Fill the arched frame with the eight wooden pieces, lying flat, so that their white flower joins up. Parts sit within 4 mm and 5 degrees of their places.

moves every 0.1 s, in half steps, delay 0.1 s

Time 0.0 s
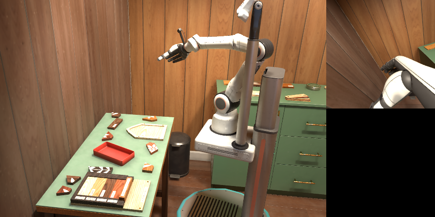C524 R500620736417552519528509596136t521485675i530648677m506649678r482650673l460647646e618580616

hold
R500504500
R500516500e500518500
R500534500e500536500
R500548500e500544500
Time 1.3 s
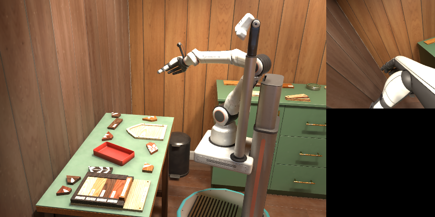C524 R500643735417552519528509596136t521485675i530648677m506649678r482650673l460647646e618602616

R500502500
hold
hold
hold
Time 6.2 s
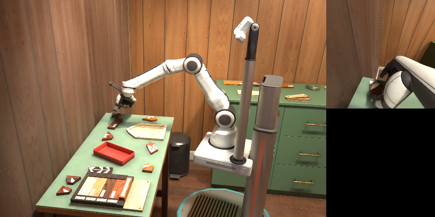C524 R422706717453587513526500596044t522521677i522612678m508562606r486557594l469555585e541609655

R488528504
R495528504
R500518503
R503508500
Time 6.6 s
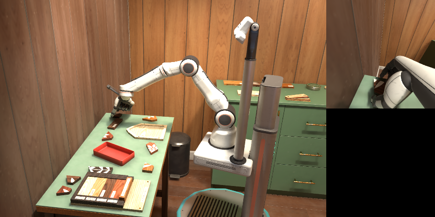C524 R420712717453587513527500596044t522521677i522612678m508562606r486557594l469555585e536612656

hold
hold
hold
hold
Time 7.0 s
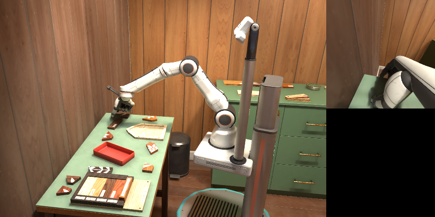C524 R420713717453587513527500596044t522521677i522612678m508562606r486557594l469555585e536612656

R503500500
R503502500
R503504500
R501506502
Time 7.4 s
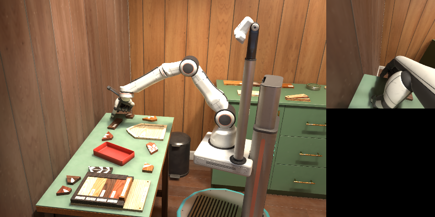C524 R420713717453587513527500596044t522521677i522612678m508562606r486557594l469555585e536613656

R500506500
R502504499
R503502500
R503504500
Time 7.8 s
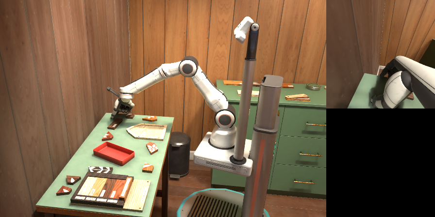C524 R420715717453587513527500596044t522521677i522612678m508562606r486557594l469555585e535613656

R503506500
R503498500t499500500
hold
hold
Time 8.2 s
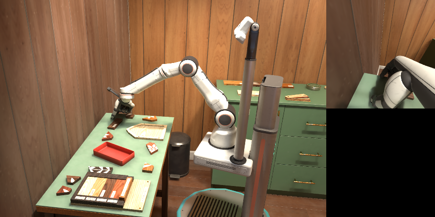C524 R420715717453587513527500596044t522521677i522611678m508562606r486557594l469555585e535613657

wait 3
R503482500t499500500
R503464500
R506450498
R512452496499498496500
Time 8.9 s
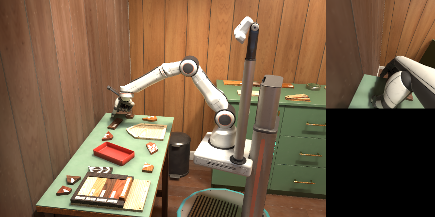C524 R420712717453587513527500596044t521521677i522611678m508562606r486557594l469555585e537612656

R519464496498498494500
R522478496498498494500
R520488498499498496500
R515494497499498496500
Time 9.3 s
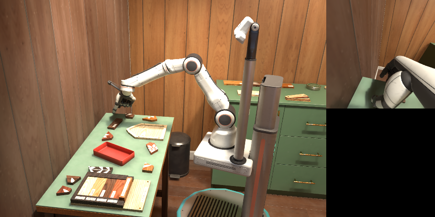C524 R424704716456589512526500597044t521521677i522611678m508562606r486557594l469555585e542608655

R509498499
hold
hold
hold
R519500499t501503500i500498500
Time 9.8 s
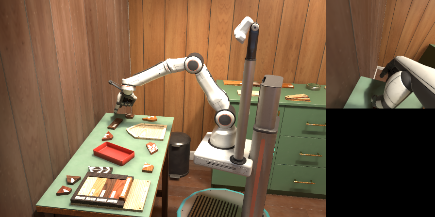C524 R425704716458590511525500597044t521521677i522611678m508562606r486557594l469555585e542608655

R539500496499498498500t501507500i500494500m500500497r500500497l501500498
R563500494499496496500t501503500i500498500m501500500r500500499l501500500
R574500493498494494500t500499500i500501500m500500501r500500501
R573502495498494494500l500500501
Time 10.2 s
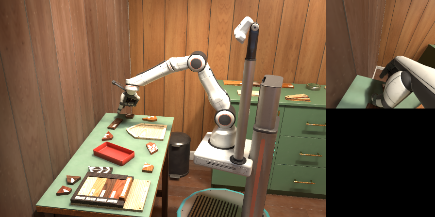C524 R435704715459591510523499597038t522526677i522608678m509562605r486557593l470555584e551603654

R564504496498496494500r500500501
R548508498498498494500
R535508497
R520508498
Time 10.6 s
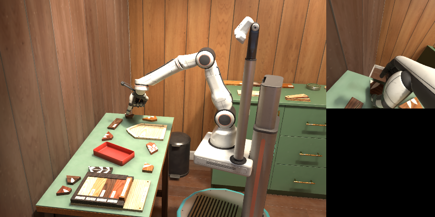C524 R446705714462592508520500598041t522523677i522610678m509562606r486557594l470555585e558600653

R512508499500500497500
hold
hold
hold
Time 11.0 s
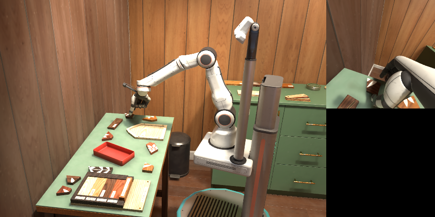C524 R449707713463593508520499598041t522523677i522610678m509562606r486557594l470555585e559599653

R494504502
R487508502498500501500
R482512506
R482514506
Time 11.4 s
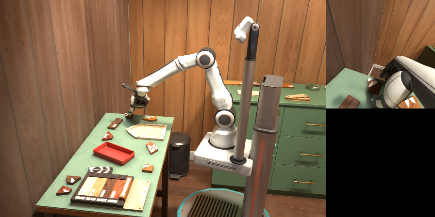C524 R447708714463593508520500598041t522523677i522610678m509562606r486557594l470555585e556601654

R485520503
R491526501
R498524501
R500518500
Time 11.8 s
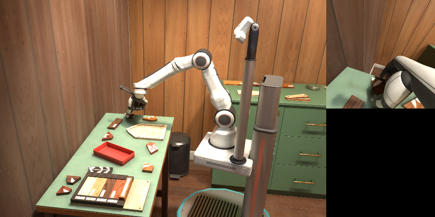C524 R444714715463593507520500598041t522523677i522610678m509562606r486557594l470555585e552603655

hold
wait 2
Rt499499500
R503500500t499503500i499498500
R503498500t499509500i499492500
